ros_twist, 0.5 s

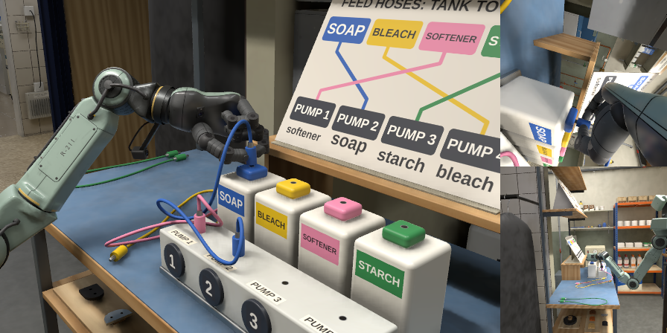R 643 311 185, 80 -48 -35, 55 83 10, 2, tips 22 41 129, 24 70 131, 8 54 76, -14 51 67. Base. Camera 904 -453 443, -31 89 -32, 94 33 0

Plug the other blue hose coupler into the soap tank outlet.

twist: {linear: {x: -0.001, y: -0.002, z: -0.019}, angular: {x: 0.09, y: -0.08, z: 0.00}}
gripper: {position: 0.000}
thumb: {thumb_x: 0.000, thumb_y: 0.000, thumb_z: 0.000}
index: {index_x: 0.000, index_y: 0.000, index_z: 0.000}
middle: {middle_x: 0.000, middle_y: 0.000, middle_z: 0.000}
ring: {ring_x: 0.000, ring_y: 0.000, ring_z: 0.000}
cmd_vel: {linear: {x: 0.000, y: 0.000}, angular: {z: 0.000}}
